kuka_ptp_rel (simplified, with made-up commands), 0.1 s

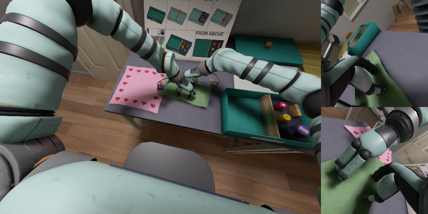R joints 77 43 -71 88 111 -56 -19, 526 -25 13, 1 2 -100, 9 100 2, 40, tips 12 12 104, 18 65 105, 3 65 105. L joints 117 34 -126 98 -7 16 89, 455 -18 13, 1 -2 -100, 9 100 -2, 40, tips 12 -13 104, 18 -66 106, 4 -65 105. Torso joints 177. Base. Head 13 54. Camera 167 16 490, 38 13 -91, 22 -97 -5

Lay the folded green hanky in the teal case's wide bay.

R: PTP_REL {A1 0.02, A2 -0.02, A3 0.01, A4 -0.05, A5 0.04, A6 -0.03, A7 -0.02}
R: GRIP(35.8)
R: SET_thumb({thumb_x 0.0, thumb_y 3.7, thumb_z -0.4})
R: SET_index({index_x 0.7, index_y -3.6, index_z -0.4})
R: SET_middle({middle_x -0.7, middle_y -3.3, middle_z -0.3})
L: PTP_REL {A1 0.01, A2 0.01, A3 0.00, A4 -0.03, A5 -0.01, A6 0.06, A7 -0.02}
L: GRIP(35.8)
L: SET_thumb({thumb_x -0.3, thumb_y -4.0, thumb_z -0.2})
L: SET_index({index_x 0.2, index_y 2.8, index_z 0.2})
L: SET_middle({middle_x 0.0, middle_y 3.1, middle_z 0.0})
